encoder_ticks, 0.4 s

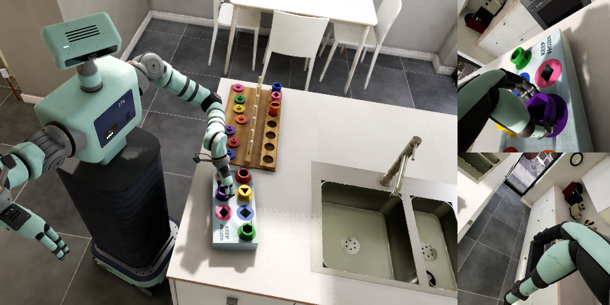R joints -18 106 70 92 148 -127 60, 313 -466 503, 0 0 -100, 100 0 0, 81, tips 13 -10 103, 18 89 104, 3 90 105. L joints 43 35 -43 110 64 -91 60, 466 68 82, 0 0 -100, -86 50 0, 42, tips 13 -10 104, 20 -64 105, 5 -65 105. Torso joints 356. Base. Camera 728 -578 1160, -24 59 -77, 89 46 8
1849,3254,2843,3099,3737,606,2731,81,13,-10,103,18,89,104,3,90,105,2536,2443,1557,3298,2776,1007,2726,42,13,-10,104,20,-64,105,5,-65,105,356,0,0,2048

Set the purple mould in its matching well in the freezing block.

1849,3254,2843,3099,3737,606,2732,81,13,-10,103,18,89,104,3,90,105,2537,2444,1557,3300,2776,1006,2727,50,13,-5,104,20,-70,105,5,-71,105,356,0,0,2048
